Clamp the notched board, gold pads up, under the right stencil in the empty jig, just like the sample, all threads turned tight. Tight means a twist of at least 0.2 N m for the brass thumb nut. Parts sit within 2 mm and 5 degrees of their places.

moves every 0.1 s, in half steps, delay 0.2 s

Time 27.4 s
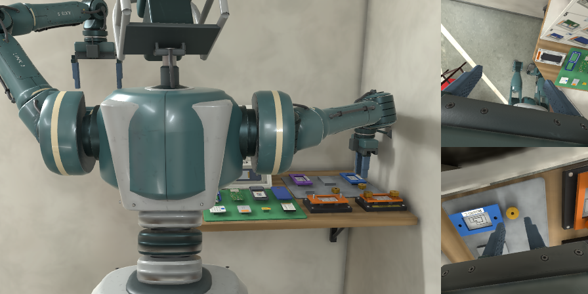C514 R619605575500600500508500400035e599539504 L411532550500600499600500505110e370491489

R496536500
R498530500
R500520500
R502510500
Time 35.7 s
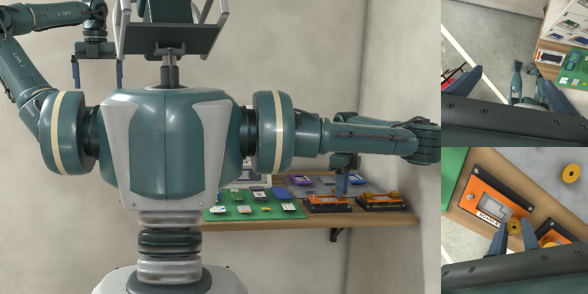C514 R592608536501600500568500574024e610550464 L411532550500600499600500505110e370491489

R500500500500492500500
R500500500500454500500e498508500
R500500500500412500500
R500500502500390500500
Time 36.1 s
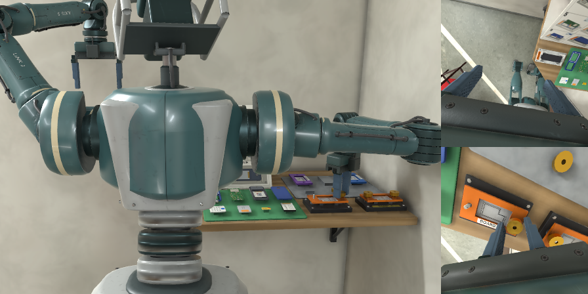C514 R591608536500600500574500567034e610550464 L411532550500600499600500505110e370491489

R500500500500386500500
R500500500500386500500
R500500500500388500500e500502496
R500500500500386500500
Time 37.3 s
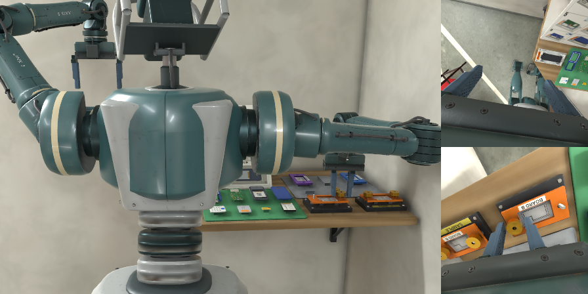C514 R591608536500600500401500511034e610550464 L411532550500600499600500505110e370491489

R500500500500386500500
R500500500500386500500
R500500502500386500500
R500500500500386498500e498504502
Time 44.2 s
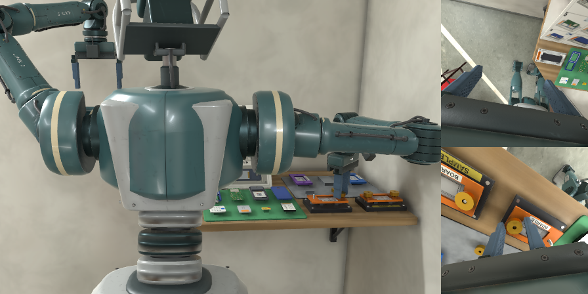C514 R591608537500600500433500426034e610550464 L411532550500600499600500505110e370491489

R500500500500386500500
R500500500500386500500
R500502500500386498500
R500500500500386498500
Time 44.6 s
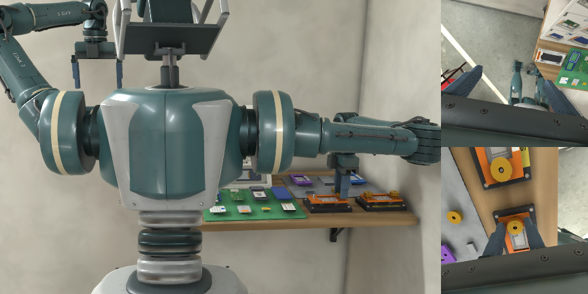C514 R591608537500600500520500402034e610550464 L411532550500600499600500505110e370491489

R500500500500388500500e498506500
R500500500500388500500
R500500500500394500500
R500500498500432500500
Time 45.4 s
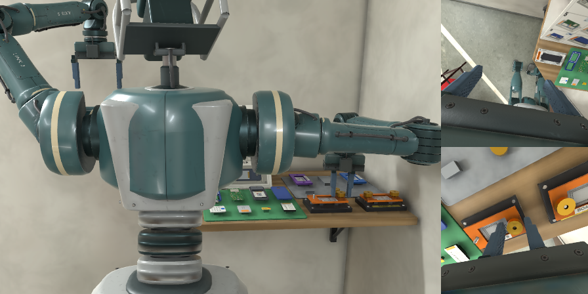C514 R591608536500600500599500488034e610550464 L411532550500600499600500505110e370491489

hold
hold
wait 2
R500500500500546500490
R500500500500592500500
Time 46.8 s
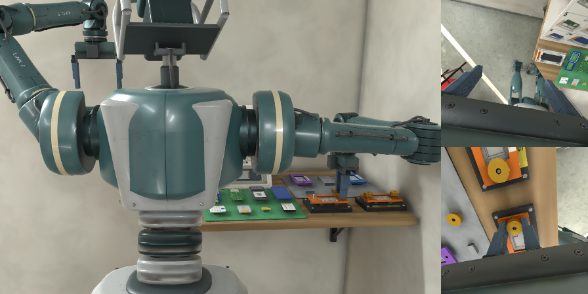C514 R591608536500600500497500400026e610550464 L411532550500600499600500505110e370491489

R500500502502614500500
R500500502502612500500
R500500502500612500500
R500500502500614500500
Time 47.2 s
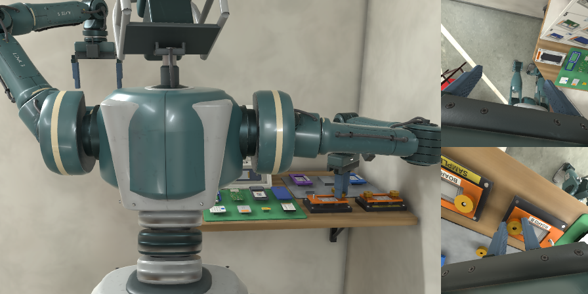C514 R591609536500600500424500436026e610551464 L411532550500600499600500505110e370491489

R500500502502614500500
R500500502502614500500e498508498
R500500502502614500500
R500500502500614500500
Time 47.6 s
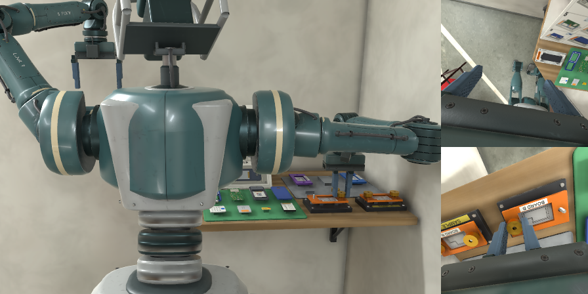C514 R591609536500600500400500503026e610550464 L411532550500600499600500505110e370491489

R500500502500614500500
R500500502502614500500
R500500502502612500500
R500500502502612500500e498506500
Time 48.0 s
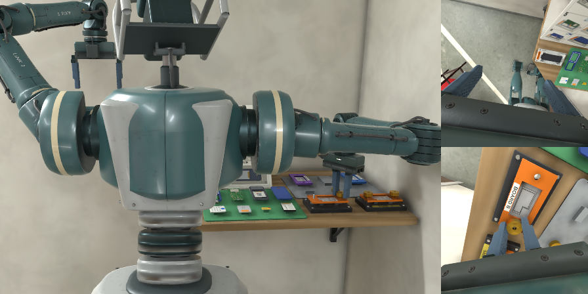C514 R591609536500600500436500576026e610550464 L411532550500600499600500505110e370491489

R500500502500614500500
R500500502502614500500
R500500502502614500500
R500500500502606502510
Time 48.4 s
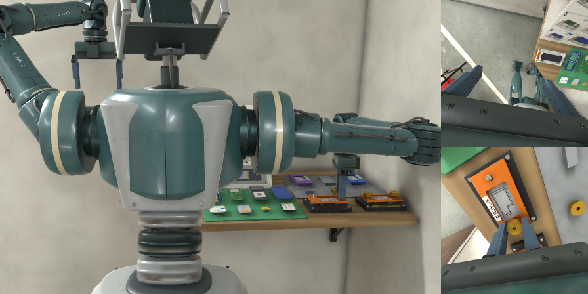C514 R591609536500600500524500597026e610551464 L411532550500600499600500505110e370491489

R500500500500568500509
R500500500500526500500
hold
R500500500500492500500
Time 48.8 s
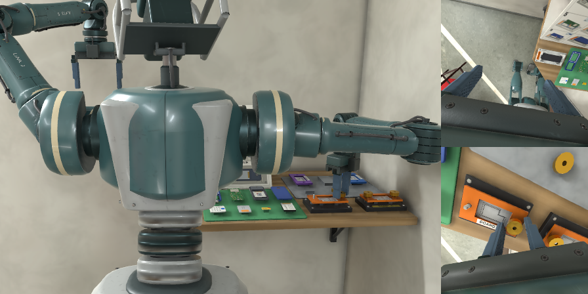C514 R591609537500600500575500566035e610550464 L411532550500600499600500505110e370491489

R500500500500452500500e498508500
R500500500500410500500
R500500500500390500500
R500502498500388500500
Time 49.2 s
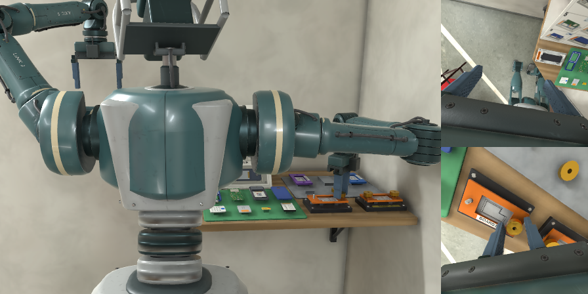C514 R591609537500600500566500575035e610551464 L411532550500600499600500505110e370491489

R500500500500386500500
R500500500500386498500
R500500500500386498500e498504502
R500500500500386500500
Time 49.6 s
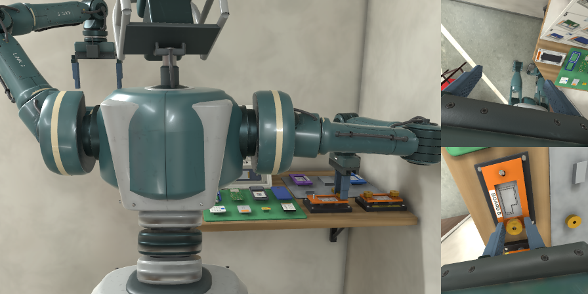C514 R591609536500600500489500599035e610550464 L411532550500600499600500505110e370491489

R500500500500388500500
R500500500500388500500
R500500500500386500500
R500500500500386500500e498504502
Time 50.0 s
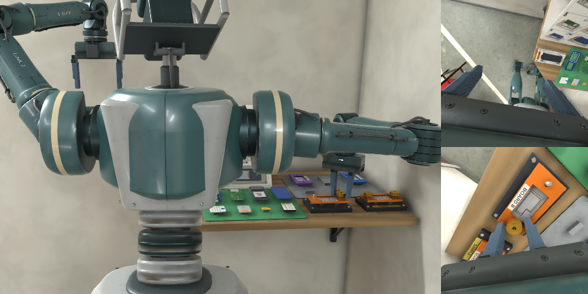C514 R591609536500600500419500559035e610550464 L411532550500600499600500505110e370491489

R500500500500386498500
R502500500500388498500
R500500500500388500500
R500500500500386500500
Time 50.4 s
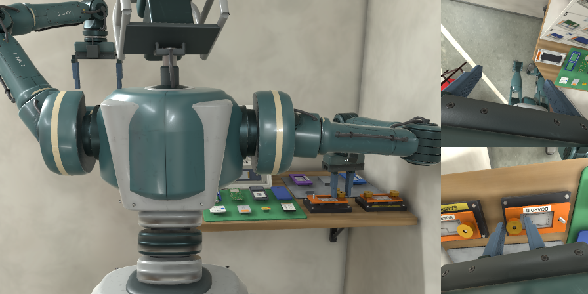C514 R591609537501600500405501469035e610551464 L411532550500600499600500505110e370491489

R500500500500386500500e498506500
R500500500500386500500
R500500500500386500500
R500500500498386498500
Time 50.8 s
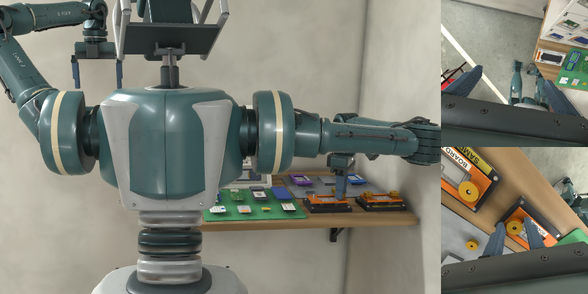C514 R591609537500600500459500409035e610550464 L411532550500600499600500505110e370491489

R500500500500388498500
R500500500500388500500
R500500500500386500500e498504500
R500500500500386500500
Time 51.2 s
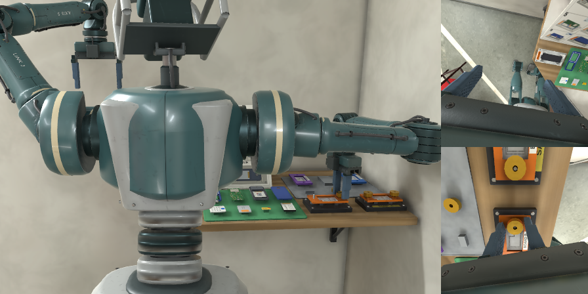C514 R591609536500600500540500408035e610550464 L411532550500600499600500505110e370491489

R500500500500386500500
R500500500498394498500
R500500500500434498500
R500500500500476500500
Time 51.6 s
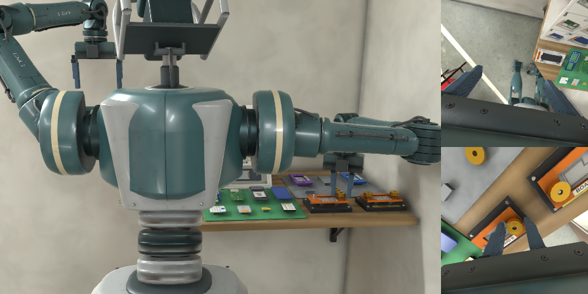C514 R591609536500600500595500468035e610550464 L411532550500600499600500505110e370491489

hold
R500500500500500500485
hold
R500500500
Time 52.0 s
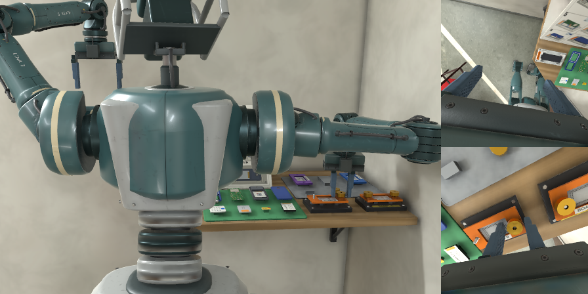C514 R591609537500600500599500488034e610550464 L411532550500600499600500505110e370491489

hold
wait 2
R500500500500546500490
R500500500500594500500e498508500
R500500500500612502500
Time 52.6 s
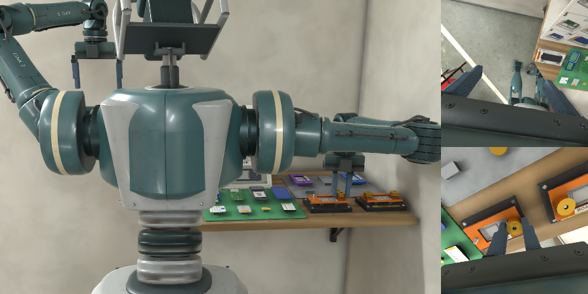C514 R591609536500600500599500484026e610550464 L411532550500600499600500505110e370491489

R500500500500612502500
R500500500500614500500
R500500500500614500500
R500500500502614500500
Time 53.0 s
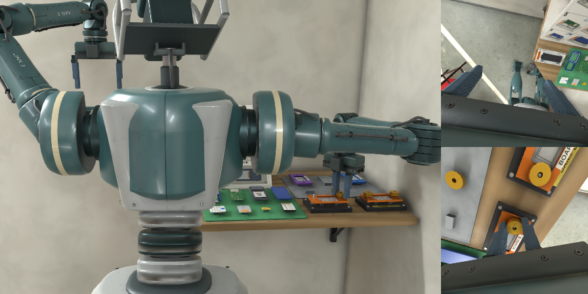C514 R591609536500600500556500417026e610550464 L411532550500600499600500505110e370491489

R500500500502614500500e498506498
R498500502502614500500
R498500502502612500500
R500500502502612502500
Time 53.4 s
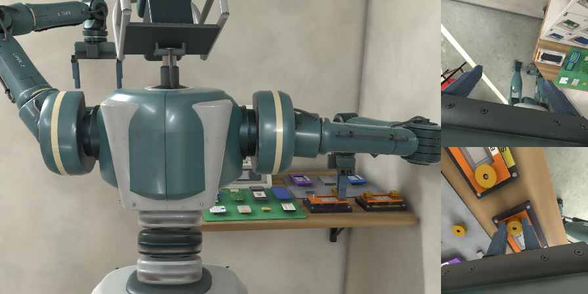C514 R592609536500600500486500401026e610550464 L411532550500600499600500505110e370491489

R500500502502614500500
R500500502502614500500e498506500
R500500502502614500500
R500500502502614500500
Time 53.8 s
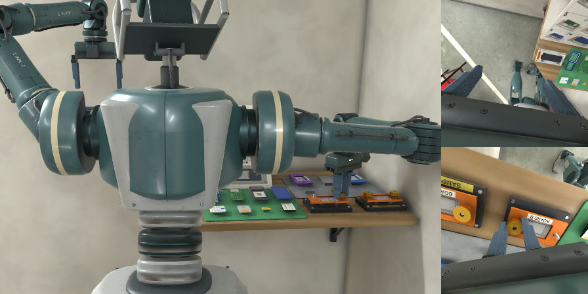C514 R591609536500600500417500444026e610550464 L411532550500600499600500505110e370491489

R500500502502614500500
R500500502500612500500
R500500502500612500500e498504502
R500500502502614500500
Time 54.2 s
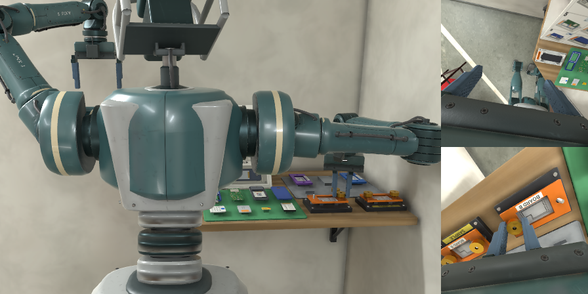C514 R591609536500600500403500524026e610550464 L411532550500600499600500505110e370492489

R500500502502614500500
R500500502500614500500
R500500502500614500500
R500500502502614500500e500502496
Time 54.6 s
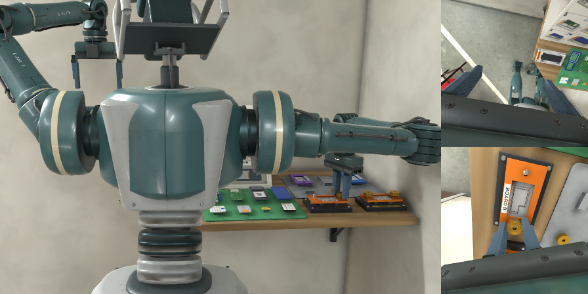C514 R591609536500600500462500592026e610551464 L411532550500600499600500505110e370491489

R500500502502614500500
R500500502502614500500
R500500500502606500510
R500500500502568500508e498508498
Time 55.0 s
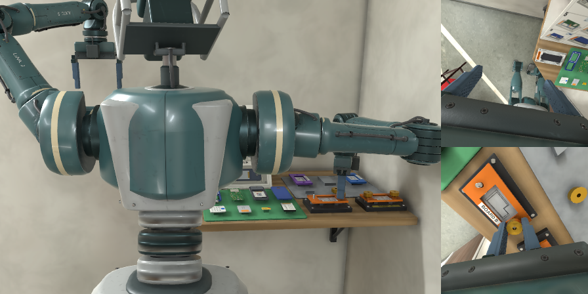C514 R591609536500600500543500590026e610550464 L411532550500600499600500505110e370491489

hold
hold
R500502500500492500500
R500500500500454500500
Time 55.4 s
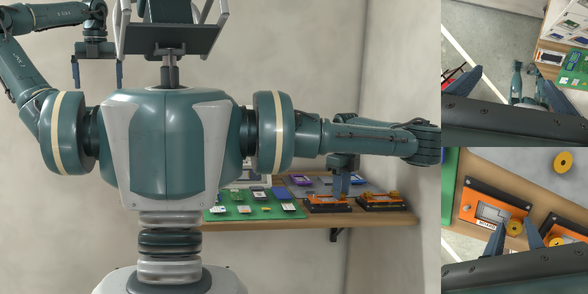C514 R591609537501600500575499566034e610551464 L411532550500600499600500505110e370491489

R500500500500412500500
R500500500498390500500
R500500500498386500500
R500500500500386500500
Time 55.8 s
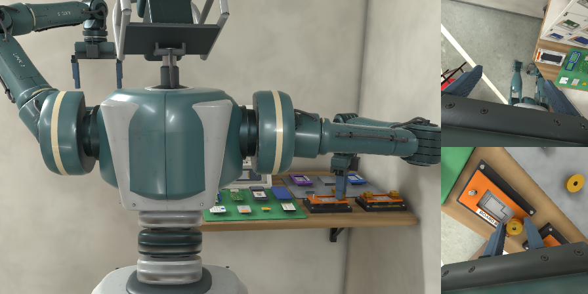C514 R591609537500600501550499587034e610551464 L411532550500600499600500505110e370491489

R500500500500386500500e498506498
R500500500500386500500
R500500500500388500500
R500500500500388500500
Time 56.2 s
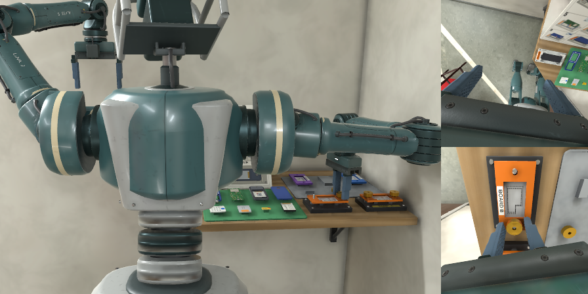C514 R591609536500600500469500595034e610550464 L411532550500600499600500505110e370491489

R500500500500386500500
R500500500500386498500e500502498
R500500500500386498500
R500500500500386500500
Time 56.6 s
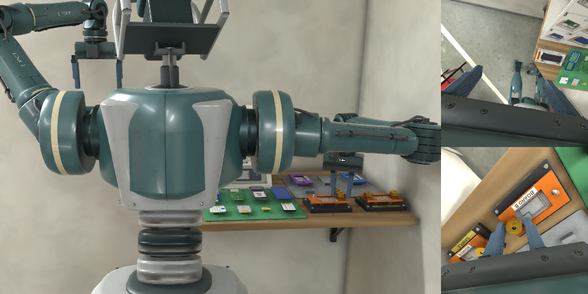C514 R591609536500600500405500531034e610550464 L411532550500600499600500505110e370491489

R500500500500386500500
R500500500500386500500e498506498
R500500500500386500500
R500500500500388500500
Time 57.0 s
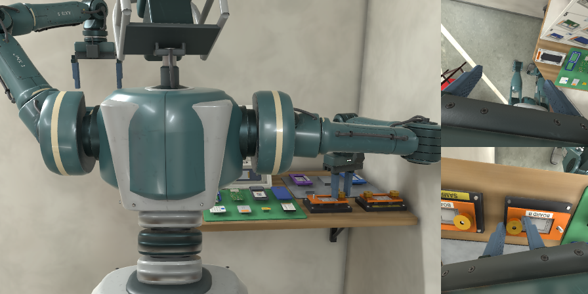C514 R591609537500600500413500450034e610550464 L411532550500600499600500505110e370492489

R500500500498388500500
R500500500500386500500
R500500500500386500500
R500500500500386500500e498504500
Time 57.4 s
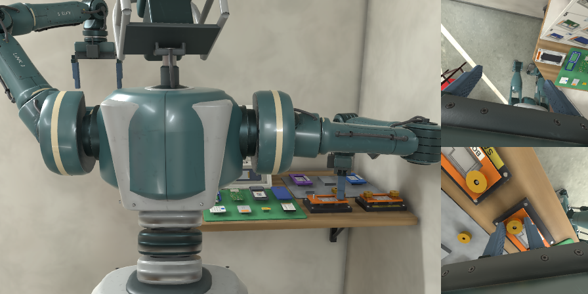C514 R591609537500600500479500402034e610550464 L411532550500600499600500505110e370491489

R500500502500388500500
R502500500500388500500
R500500498500394498500
R500500500500432498500
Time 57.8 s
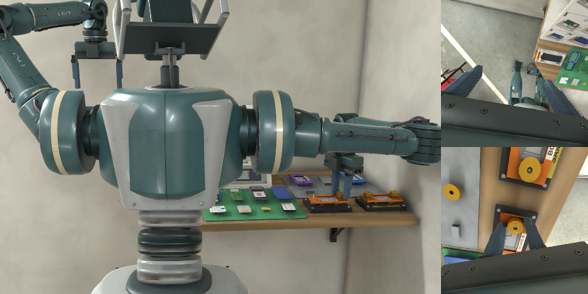C514 R591609537500600500558500419034e610550464 L411532550500600499600500505110e370491489

R500500500500474500500
hold
R500500500500500500485
hold
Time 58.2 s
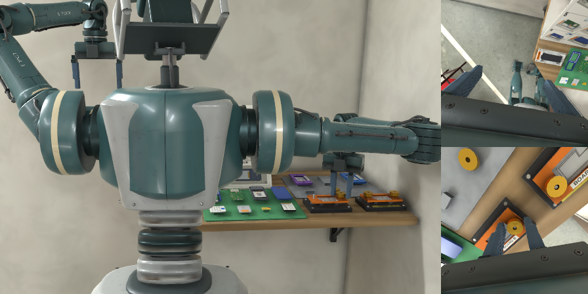C514 R591609537500600500586500449034e610550464 L411532550500600499600500505110e370491489

hold
hold
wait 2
R500500500500544500490
R500500500500586500500e498506502
